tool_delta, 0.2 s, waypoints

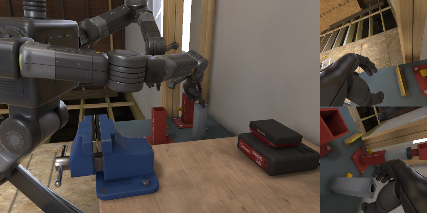R 158 316 999, 46 87 18, -37 0 93, 62, tips 15 8 125, 21 85 126, 4 85 125, -12 85 122, -28 86 110. L -20 285 1125, 19 97 11, 52 0 -85, 45, tips 15 -17 124, 23 -77 125, 6 -77 125, -10 -40 66, -21 -39 60. Base. Camera 501, 1 32 95, 100 -2 0

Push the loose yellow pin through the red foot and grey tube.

R504499523499499499493t500504500i500496500m500495500r500495500l500497499 L500500500500500500501t500500500i500500500m500500500r500500499l500500500 B500500500
